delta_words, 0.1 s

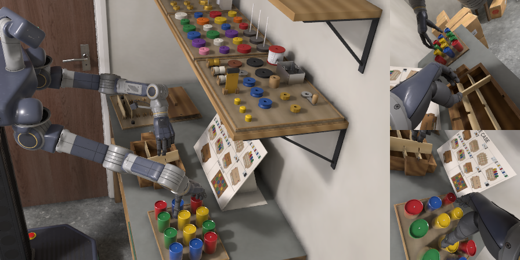R 24 1078 1129, 0 100 0, 55 0 84, 96, tips 15 -12 123, 21 106 124, 4 106 125, -13 107 122, -28 104 102. L -85 1079 1437, 0 100 0, -28 0 96, 24, tips 15 -27 124, 23 -66 125, 7 -66 125, -10 -40 66, -22 -39 60. Base. Camera 2026, 3 56 83, 100 -5 0

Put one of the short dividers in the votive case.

R right 0 tipaway 0t500500500 L left 2 down 1 away 1 tipaway 0 close 1t500500500i500501500m500500499r500500500l501500500 B500500500
